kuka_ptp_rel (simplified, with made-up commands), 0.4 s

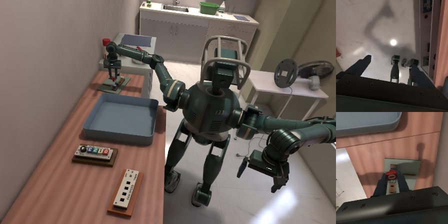R joints 78 140 -70 78 97 -103 -89, -38 -705 936, 0 0 -100, 49 -87 0, 26. L joints 146 48 -123 96 -54 99 -140, 418 270 1045, 0 0 -100, 0 -100 0, 110. Torso joints 243. Base. Camera 932 85 1630, -74 -27 -62, -42 90 12

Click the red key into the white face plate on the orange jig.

R: PTP_REL {A1 -1.75, A2 -7.21, A3 3.54, A4 11.36, A5 2.59, A6 0.32, A7 -3.75}
R: GRIP(16.2)
L: PTP_REL {A1 -0.06, A2 0.00, A3 -0.03, A4 0.04, A5 -0.03, A6 -0.07, A7 0.01}
